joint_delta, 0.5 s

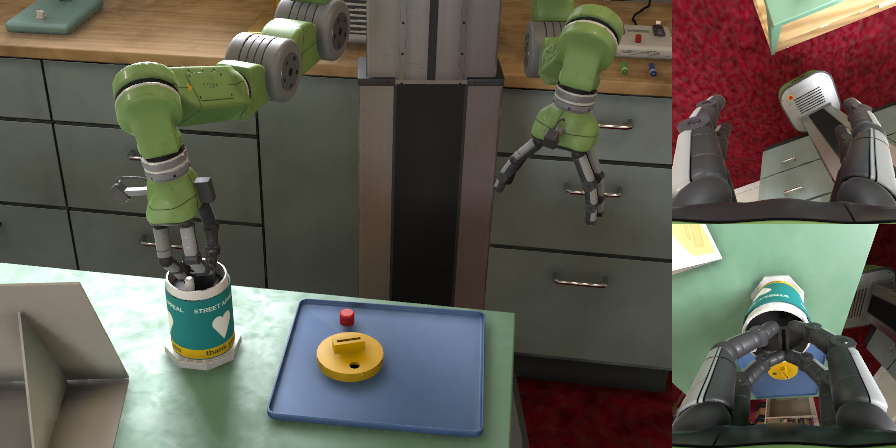R joints 23 14 62 34 129 148 -70, 554 -354 133, 0 16 -99, -99 16 3, 8, tips 18 -12 146, 18 12 146, -18 6 143, -18 -6 143. L joints -1 -54 86 88 115 163 173, 358 157 137, 4 -13 -99, -49 -87 10, 126, tips 18 74 147, 18 -74 147, -18 -74 147, -18 74 147. Torso joints 748. Base. Camera 1657 -122 867, -86 -3 -52, -3 100 -1

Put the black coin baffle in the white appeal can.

R500501499500500500500507t500497500i500503501m500503500r500496500 B500500500
